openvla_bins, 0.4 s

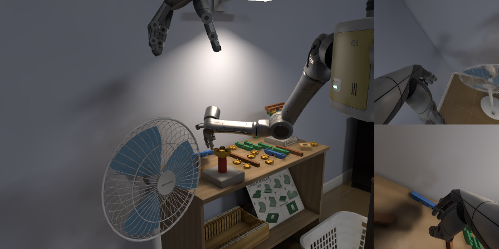R 131 122 1616, 21 94 28, -20 -24 95, 26, tips 15 30 134, 26 72 135, 6 71 136, -11 44 71. L 0 -161 603, 5 97 25, 100 -4 -3, 104, tips 9 10 133, 25 -112 135, 6 -113 135, -11 -113 131. Base. Camera 629, -5 -97 -26

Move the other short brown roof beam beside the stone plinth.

65 156 91 128 85 111 64 128 128 128 128 128 128 128 128 128 128 128 128 128 128 128 128 128 128 255 128 128 128 128 128 128 128 128 128 128 128 128 128 128 128
